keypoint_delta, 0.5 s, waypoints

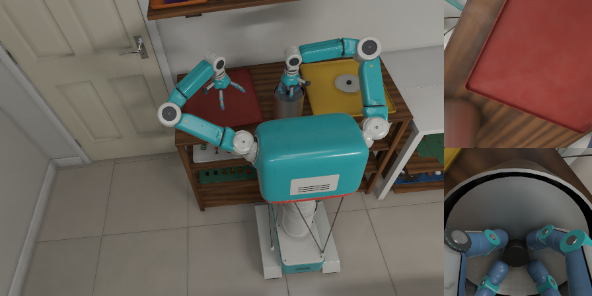R 200 1096 1112, -1 100 4, -100 -1 -6, 29, tips 0 -21 121, 19 0 121, 0 21 122, -22 0 122. L -101 1060 1099, 10 99 12, -99 8 11, 126, tips 0 90 112, 89 0 112, 0 -90 112, -90 0 112. Base. Camera 1267, -9 80 59, 99 11 0

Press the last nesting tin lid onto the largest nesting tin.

R500472500515501501486501499t500493501i508500501m500508501r494500501 L500500500t500500499i501500500m500500500r500500499 B500500500
